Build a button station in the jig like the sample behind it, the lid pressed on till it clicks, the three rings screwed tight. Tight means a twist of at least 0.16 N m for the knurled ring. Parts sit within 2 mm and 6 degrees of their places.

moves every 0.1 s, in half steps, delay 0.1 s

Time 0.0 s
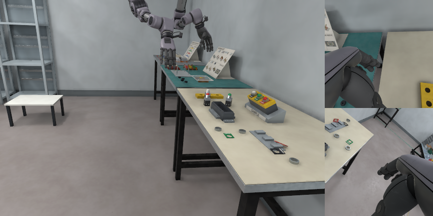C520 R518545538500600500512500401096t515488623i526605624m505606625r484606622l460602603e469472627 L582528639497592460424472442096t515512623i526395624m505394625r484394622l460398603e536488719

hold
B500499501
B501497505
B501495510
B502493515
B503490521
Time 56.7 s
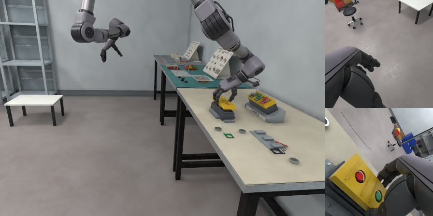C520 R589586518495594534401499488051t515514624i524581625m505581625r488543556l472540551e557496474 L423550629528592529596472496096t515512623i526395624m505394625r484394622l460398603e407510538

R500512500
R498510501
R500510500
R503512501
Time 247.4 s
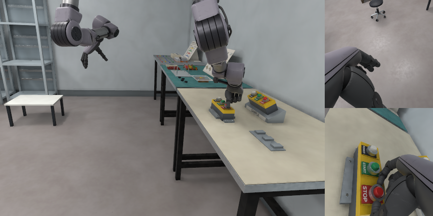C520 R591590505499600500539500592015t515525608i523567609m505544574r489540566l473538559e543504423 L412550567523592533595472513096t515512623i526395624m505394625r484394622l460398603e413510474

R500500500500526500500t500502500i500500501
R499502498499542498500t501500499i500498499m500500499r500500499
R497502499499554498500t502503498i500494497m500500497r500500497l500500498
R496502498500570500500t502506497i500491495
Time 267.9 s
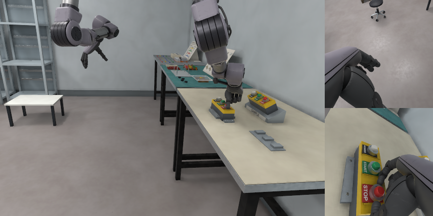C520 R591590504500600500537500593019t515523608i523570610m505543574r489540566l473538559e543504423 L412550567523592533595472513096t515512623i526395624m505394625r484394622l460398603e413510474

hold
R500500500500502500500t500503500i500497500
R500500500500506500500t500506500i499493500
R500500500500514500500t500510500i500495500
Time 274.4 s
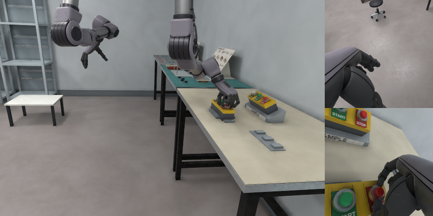C520 R590590503500600501580501440012t514527608i522564610m505544563r488541557l472539551e525516454 L412550567523592533595472513096t515512623i526395624m505394625r484394622l460398603e413510474

R498500501498546501500
R498500501500546500500
R498500501500542500500
R500500500498528501500
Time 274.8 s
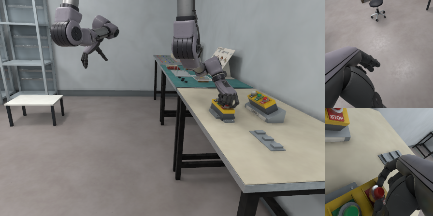C520 R589590504500600501555501416012t512527608i522564610m505545563r488542556l472540551e529516462 L412550567523592533595472513096t515512623i526395624m505394625r484394622l460398603e413510474

R500500500500490500500
R499500498t509521490r500501500
hold
hold
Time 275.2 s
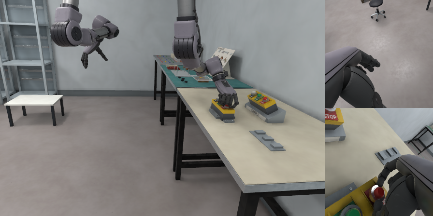C520 R589590504500600501552501415012t513527608i522564610m505545563r488543556l472540551e529516463 L412550567523592533595472513096t515512623i526395624m505394625r484394622l460398603e413510474

hold
hold
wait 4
R500500500500504500500
R500500500500506500500
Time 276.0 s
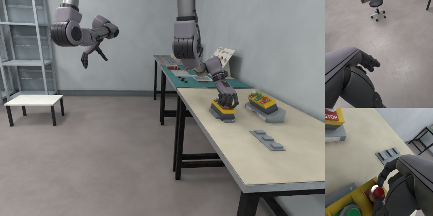C520 R589590504500600501552501415012t513527608i522564610m505545563r488543556l472540551e529516463 L412550567523592533595472513096t515512623i526395624m505394625r484394622l460398603e413510474

R498500501500508500500
R498500501500510500500
Rt509521490i499480487
hold
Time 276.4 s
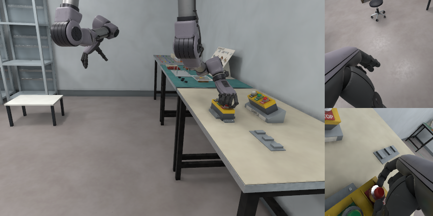C520 R589590504500600501548501412012t512527608i522564610m505545563r488543556l472540551e530516464 L412550567523592533595472513096t515512623i526395624m505394625r484394622l460398603e413510474

hold
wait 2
Rt505511496i499489495
Rt499500500i500499500
Rt500499500i500501500
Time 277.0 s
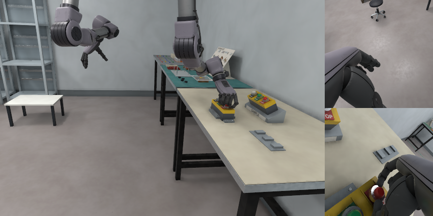C520 R589590504500600501548501412012t513527609i522564610m505545563r488543556l472540551e530516464 L412550567523592533595472513096t515512623i526395624m505394625r484394622l460398603e413510474

Rt500499500
Rt501499500i500501500
Rt500498500i500501500
Rt500495501i500504500
Rt500495500i500505500
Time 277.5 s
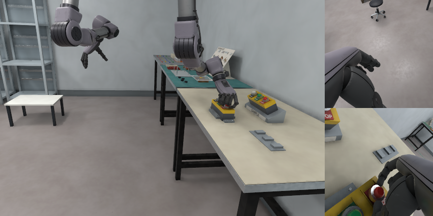C520 R589590504500600501547501412016t512524609i523567610m505545563r488543556l472540551e530516464 L412550567523592533595472513096t515512623i526395624m505394625r484394622l460398603e413510474

Rt501498500m500500501r500499501l500500501
Rt502501499i500501499m500499505r500498504l500499504
Rm500498507r500497507l500499504
Rt502501500m500499507r500498507l500499504
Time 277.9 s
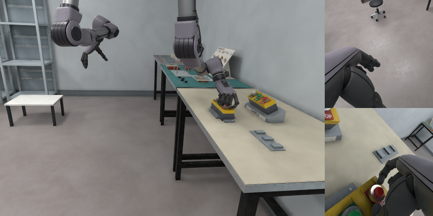C520 R589590504500600501547501412021t513521609i523571610m505544564r488542557l472540552e530516464 L412550567523592533595472513096t515512623i526395624m505394625r484394622l460398603e413510474

R500494500m500500506r500499505l500499504
R500480500r500500503
R501464502501494497500m500500503r500500502l500499503
R502450506503484493500
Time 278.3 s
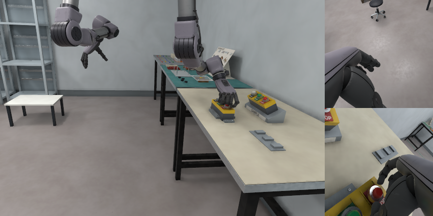C520 R589588504500600501547501412019t515522609i523570609m505543573r489540565l473539558e530516464 L412550567523592533595472513096t515512623i526395624m505394625r484394622l460398603e413510474

R499444510505468490500m500500501l500499501
R500442514509452487500
R500444519508442483500
R501448521507440481500
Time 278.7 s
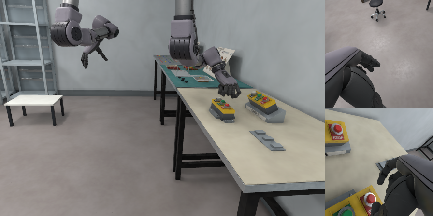C520 R589577506506600505565500424019t515522609i523570609m505543574r489540566l473538559e525516456 L412550567523592533595472513096t515512623i526395624m505394625r484394622l460398603e413510474

R503456524505440482500
R504460528503438482500
R505468535502440480500
R505476542502440477500
